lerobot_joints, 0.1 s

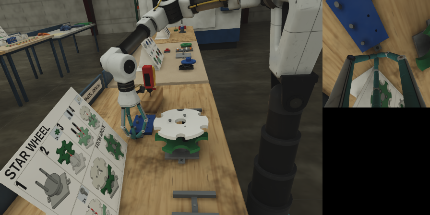R joints 85 20 -112 77 -89 66 113, 534 -17 21, -1 0 -100, -57 82 0, 0, tips 0 -4 199, 8 4 199, -5 4 199. Torso joints 477. Base. Camera 265 684 515, 19 -87 -45, -98 -17 -9
{"j1.pos": 85.1, "j2.pos": 20.3, "j3.pos": -112.4, "j4.pos": 77.5, "j5.pos": -89.5, "j6.pos": 65.6, "j7.pos": 113.4, "grip.pos": 0, "thumb_x.pos": 0.0, "thumb_y.pos": -4.1, "thumb_z.pos": 198.7, "index_x.pos": 8.1, "index_y.pos": 4.5, "index_z.pos": 198.9, "middle_x.pos": -5.5, "middle_y.pos": 3.5, "middle_z.pos": 198.9, "t1.pos": 476.9, "forward.pos": 0.0, "left.pos": 0.0, "turn_left.pos": 0.0}

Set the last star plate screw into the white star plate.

{"j1.pos": 87.2, "j2.pos": 21.5, "j3.pos": -111.9, "j4.pos": 80.4, "j5.pos": -90.4, "j6.pos": 65.8, "j7.pos": 111.8, "grip.pos": 0, "thumb_x.pos": 0.0, "thumb_y.pos": -0.5, "thumb_z.pos": 197.3, "index_x.pos": 0.1, "index_y.pos": 0.4, "index_z.pos": 195.9, "middle_x.pos": 0.5, "middle_y.pos": 0.5, "middle_z.pos": 196.8, "t1.pos": 477.0, "forward.pos": 0.0, "left.pos": 0.1, "turn_left.pos": 0.0}
